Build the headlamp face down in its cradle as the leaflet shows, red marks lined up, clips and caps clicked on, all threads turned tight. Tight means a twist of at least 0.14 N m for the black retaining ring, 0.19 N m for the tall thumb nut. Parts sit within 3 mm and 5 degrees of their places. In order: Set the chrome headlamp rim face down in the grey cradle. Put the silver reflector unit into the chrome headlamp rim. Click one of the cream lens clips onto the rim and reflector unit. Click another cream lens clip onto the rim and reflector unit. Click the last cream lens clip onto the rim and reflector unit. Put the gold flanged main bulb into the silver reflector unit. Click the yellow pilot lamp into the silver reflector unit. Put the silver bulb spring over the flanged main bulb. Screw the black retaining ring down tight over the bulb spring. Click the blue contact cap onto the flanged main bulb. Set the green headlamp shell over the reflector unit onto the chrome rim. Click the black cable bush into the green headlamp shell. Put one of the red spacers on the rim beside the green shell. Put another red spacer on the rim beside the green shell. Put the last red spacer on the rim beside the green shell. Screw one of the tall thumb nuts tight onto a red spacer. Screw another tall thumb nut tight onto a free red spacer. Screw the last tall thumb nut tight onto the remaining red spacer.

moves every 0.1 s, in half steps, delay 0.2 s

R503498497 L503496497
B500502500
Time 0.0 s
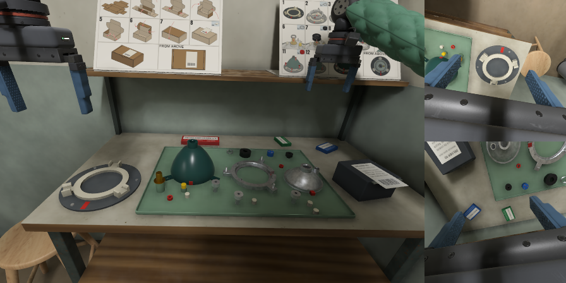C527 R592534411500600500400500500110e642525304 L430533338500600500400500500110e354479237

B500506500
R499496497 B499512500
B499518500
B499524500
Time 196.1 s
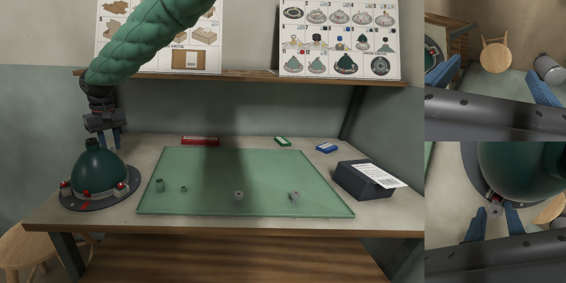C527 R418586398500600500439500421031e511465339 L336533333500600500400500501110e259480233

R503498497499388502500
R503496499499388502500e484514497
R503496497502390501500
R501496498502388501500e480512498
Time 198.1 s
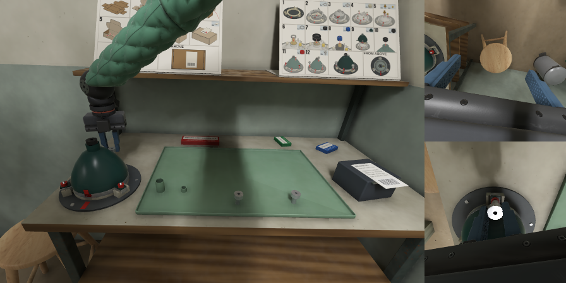C527 R419587398500600500599500517023e511466338 L336533333500600500400500501110e259479233

R503498497500612500500e482512498
R503498497500612500500
R503498497500610500500e477514499
R503498497500612500500
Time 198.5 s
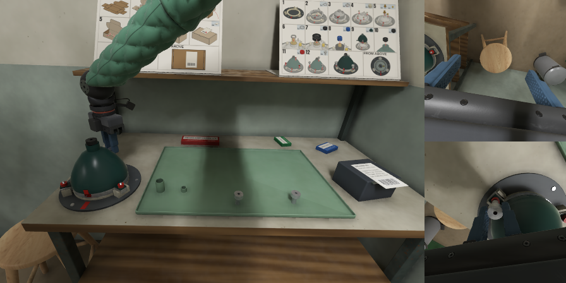C527 R419587398500600500580500440023e511466339 L336533333500600500400500501110e259479233

R503498497500614500500e477514499
R503498497498614499500
R501498498498612499500e478514497
R501498498500610500500
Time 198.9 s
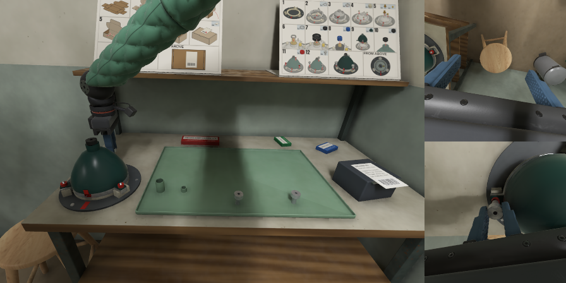C527 R419587398500600500510500401023e511466339 L336533333500600500400500501110e259479233

R501498498500612500500e478512497
R503498499498614499500
R503498499498612499500e478514497
R503498499500612500500
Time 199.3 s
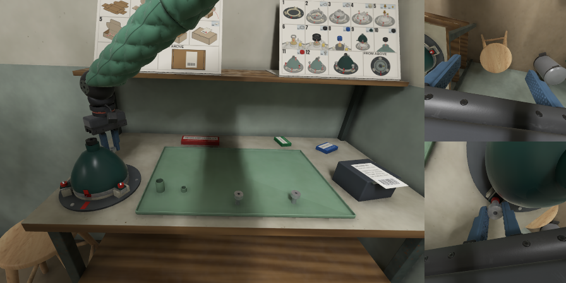C527 R419587398500600500434500425023e511465339 L336533333500600500400500501110e259479233

R503498499500612500500e480512498
R503498499500614500500
R503498499500612500500e480512498
R503498499500614500500
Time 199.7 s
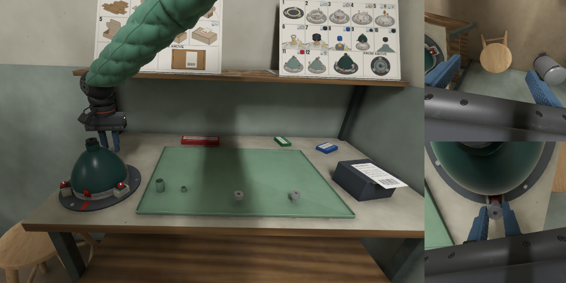C527 R419587398500600499400500495023e510465339 L336533333500600500400500501110e259479233

R503498499500612500500e479512500
R503498499500612500500
R503498499501612498500e475512498
R503498499500612500500
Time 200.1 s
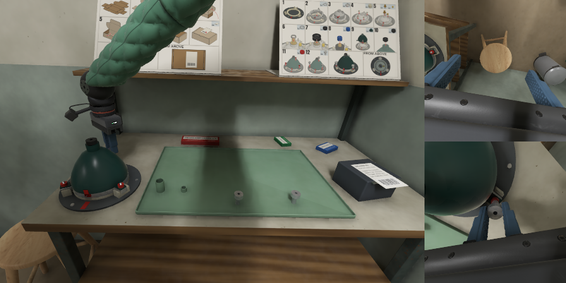C527 R419587398500600499429500570023e510464339 L336533333500600500400500501110e259479233

R503498499500614500500e477510499
R503498497500610500510
R503498497500578500507
R503498497500536500500
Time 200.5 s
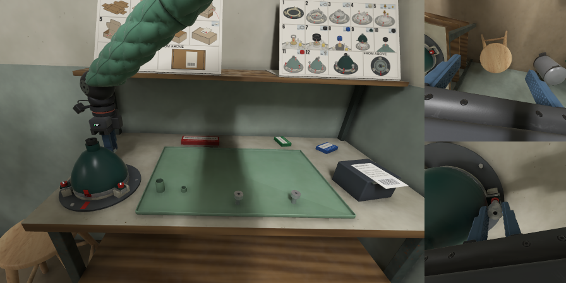C527 R419587398500600500503500600023e509463339 L336533333500600500400500501110e259479233

hold
R501498496500498500500
R501494498500466500500e478510497
R503488499500424500500
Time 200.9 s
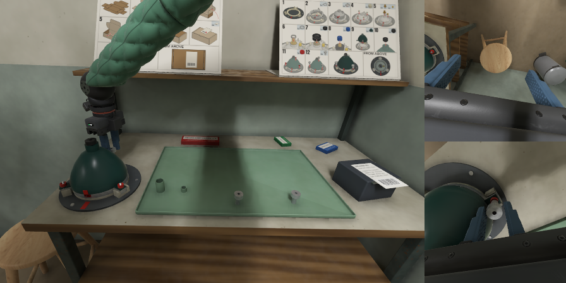C527 R419588398500600500528500596030e510463339 L336533333500600500400500501110e259480233

R503488499500396500500e484512497
R503494497500390500500e487516496
R501494498502386501500
R503496499502388501500e487520496
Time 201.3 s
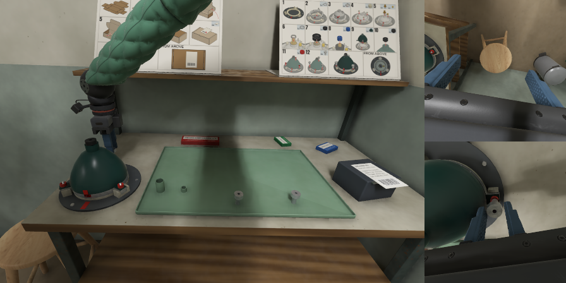C527 R419587398500600499473501596030e510463339 L336533333500600500400500501110e259479233

R503496497500390500500
R501496496500390500500e482518496
R501498496500388500500
R501496498500388500500e480516498
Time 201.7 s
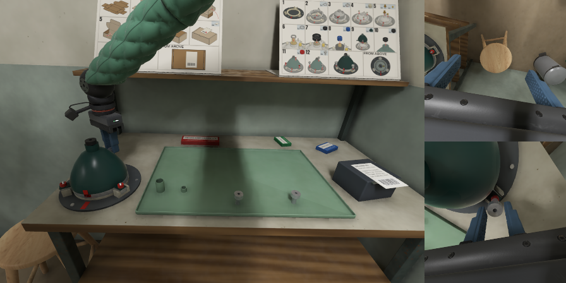C527 R419586398500600500411500546030e510464339 L336533333500600500400500501110e259479233

R503496497500388500500
R503494499500390500500e482514496
R503498497500390500500
R501496498499388502500e482516496
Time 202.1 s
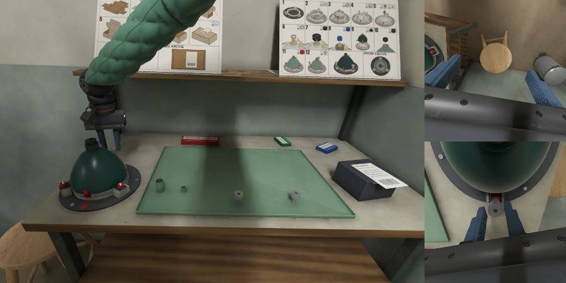C527 R419586398500600500405500468030e511464339 L336533333500600500400500501110e259480233

R501498498499390502500
R500494500502388501500e480514498
R503496497502388501500
R503494499502388501500e484514497
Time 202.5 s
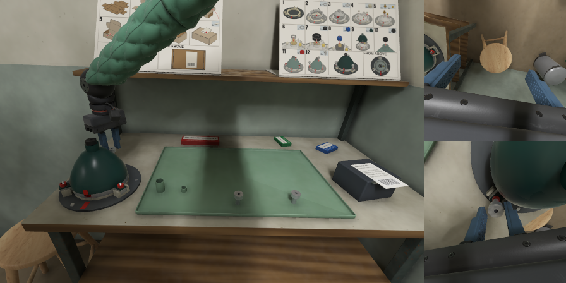C527 R418586398500600499458499409030e511465339 L336533333500600500400500501110e259480233

R503498497500388500500
R501496498500388500500e478514497
R503496497500388500500
R503496499502388501500e482512498
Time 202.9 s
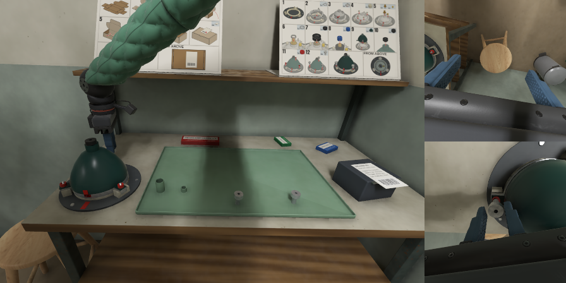C527 R419586398500600499538500407030e511465339 L336533333500600500400500501110e259479233

R503498497502390501500
R501496498500388500500e480514496
R501496496500388500500
R501498496500386500500e480516496
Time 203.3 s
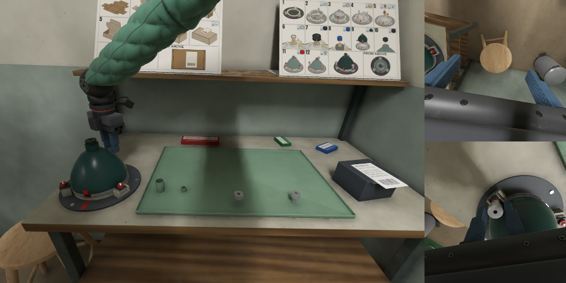C527 R419586398500600500593500463030e511465339 L336533333500600500400500501110e259480233

R503504497500388500500
R503504499499410502470e478520497
R503502499499454502500
R503498499
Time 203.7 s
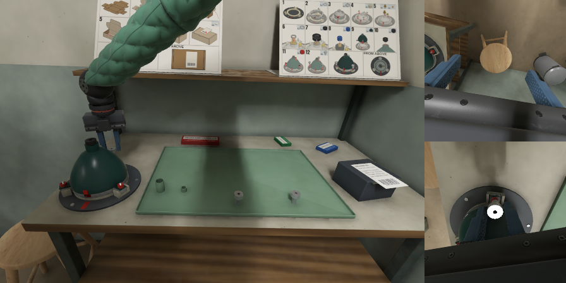C527 R419587398500600499591500542030e511466339 L336533333500600500400500501110e259479233

hold
R503498499502500501500
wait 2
R503498499500546500500
R503498499500590500500e480516498
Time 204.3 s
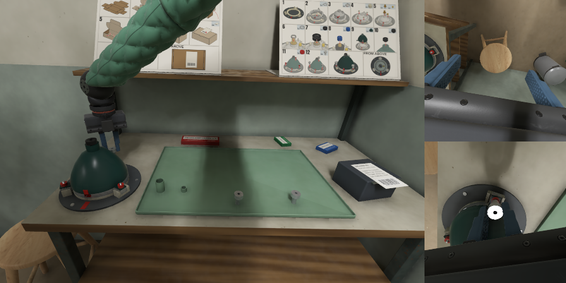C527 R419587398500600499585501553024e511466339 L336533333500600500400500501110e259479233

R503498499500610500500
R503498499500612500500e480512498
R503498499501614498500
R503498499501612498500e478512497
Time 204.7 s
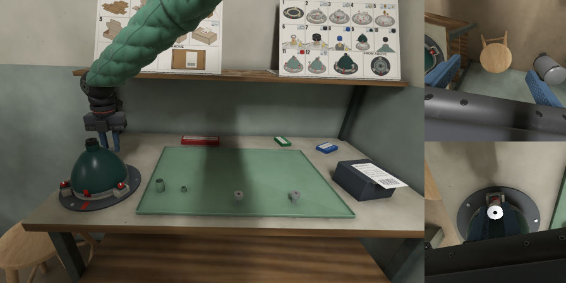C527 R419587398500600499600500505024e511466338 L336533333500600500400500501110e259479233

R501498496500614500500
R501498496500614500500e482512498
R503498497500614500500
R501498496500612500500e477512499
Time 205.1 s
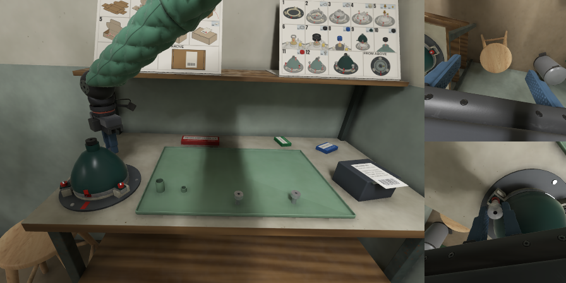C527 R419587398500600500572500431024e511466338 L336533333500600500400500501110e259479233

R501498498498612499500
R501498498498612499500e476514496
R501498498500610500500
R503498499500610500500e477512499
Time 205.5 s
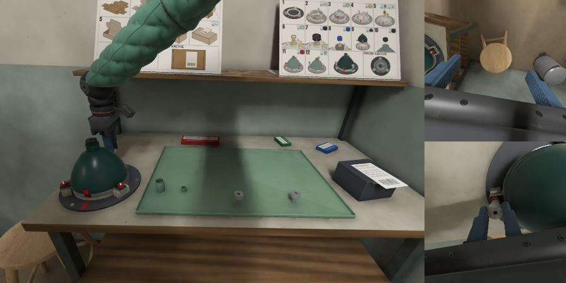C527 R419587398500600500498500400024e511466339 L336533333500600500400500501110e259479233

R503498499500612500500
R503498499500610500500e480514498
R503498499500612500500
R503498499498612499500e478514497
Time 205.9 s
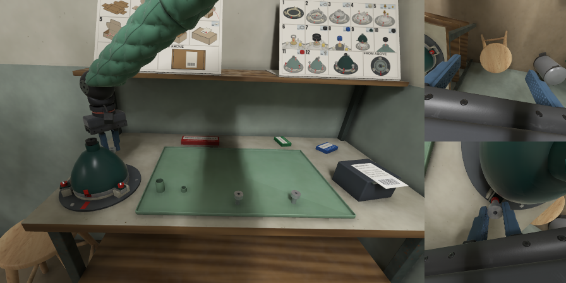C527 R419587398500600500426500432024e510465339 L336533333500600500400500501110e259479233

R503498499500612500500
R501498498500612500500e480512498
R503498497500614500500
R503498497500612500500e477510499
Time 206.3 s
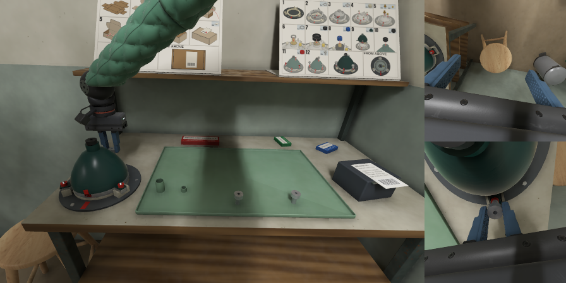C527 R419587398500600500400500506024e510465339 L336533333500600500400500501110e259479233

R503498497500610500500
R503498499500612500500e477512499
R503500499500612500500
R503500497500614500500e477512499
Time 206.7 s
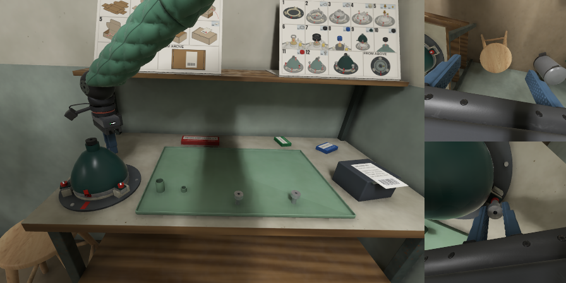C527 R419587398500600500436500577024e510464339 L336533333500600500400500501110e259479233

R503500497498612499510
R503500497498580499507
R503498497500536500500
hold
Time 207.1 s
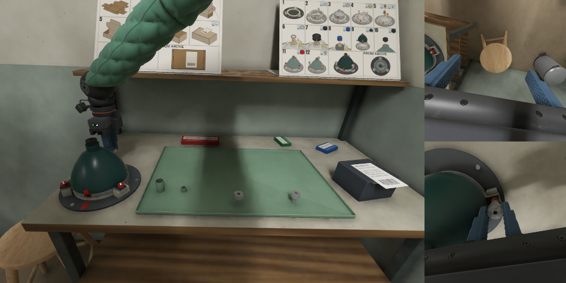C527 R419588398500600500512500599024e509463339 L336533333500600500400500501110e259479233

hold
R501492498500468500500e477510499
R501488498500424500500e482510498
R501488498500396500500e484514497
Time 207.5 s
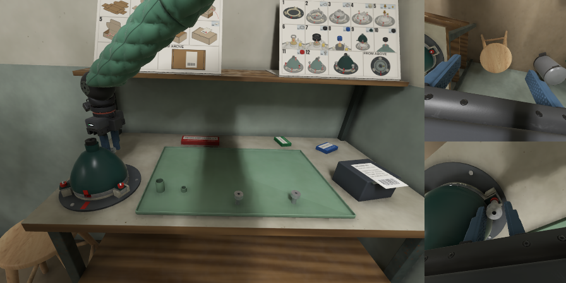C527 R419588398500600500528500596031e510464339 L336533333500600500400500501110e259479233

R503494497500388500500e487518496
R503496497500390500500
R503496499502388501500e487520496
R503496499502388501500
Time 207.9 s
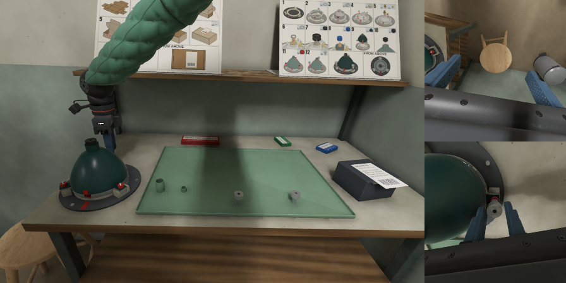C527 R419587398500600499464501593031e510463339 L336533333500600500400500501110e259479233

R501496498500386500500e480516496
R501498496500388500500
R501494498500388500500e482514496
R503498497500390500500
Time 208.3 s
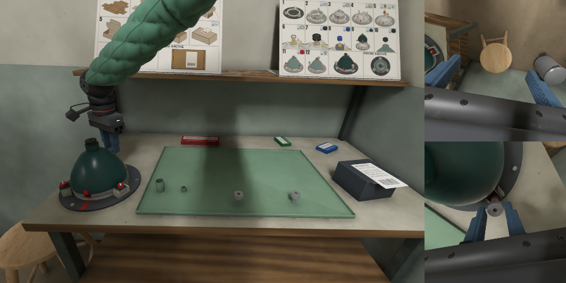C527 R419587398500600500408500538031e511464339 L336533333500600500400500501110e259479233

R501494498500388500500e482514496
R503498497500390500500
R501494498500390500500e482514496
R503498497500390500500e482514496
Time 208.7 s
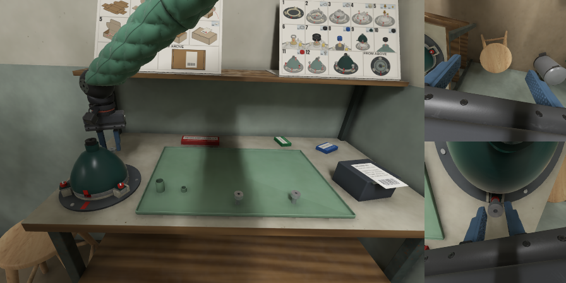C527 R419587398500600500409500459031e511465339 L336533333500600500400500501110e259479233

R503494499499390502500
R503496499500390500500e482516496
R503498499502390501500
R501496498502390501500e480514498
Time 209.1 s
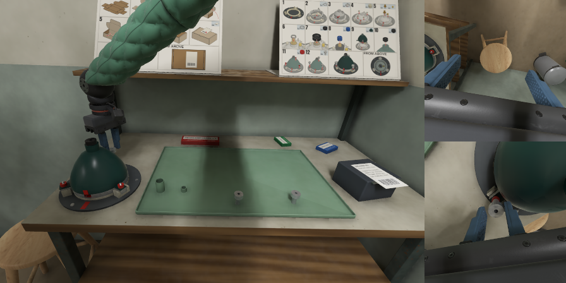C527 R419586398500600499467499406031e511465339 L336533333500600500400500501110e259479233

R503496497500390500500
R501494498500388500500e480514498
R503498497500392500500
R501496496500392500500e482514496
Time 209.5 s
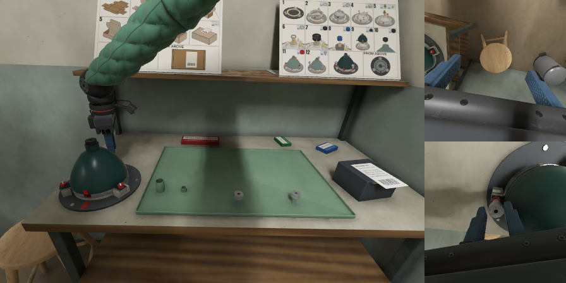C527 R419586398500600500546500411031e511465339 L336533333500600500400500501110e259479233

R503496497500388500500e482512496
R501496498501388503500
R503500499499388502500e482518496
R503504497500388500500
